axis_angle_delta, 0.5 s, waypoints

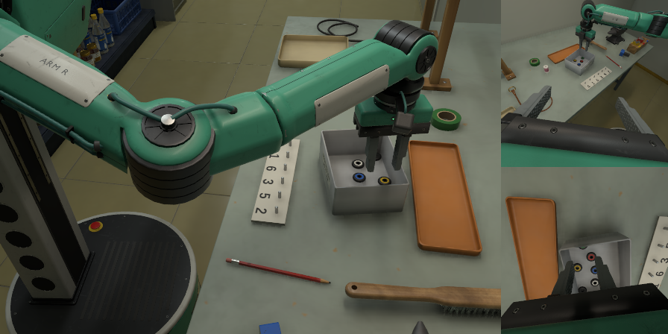R 725 -219 100, 0 -2 -100, -100 -9 0, 35. L 432 197 328, 48 -72 -51, -84 -54 -3, 110. Camera 545 -840 625, -6 76 -65, 100 5 -4

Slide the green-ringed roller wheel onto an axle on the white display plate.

right position: 0.4 -0.4 -8.2
left position: 0.0 0.0 0.0
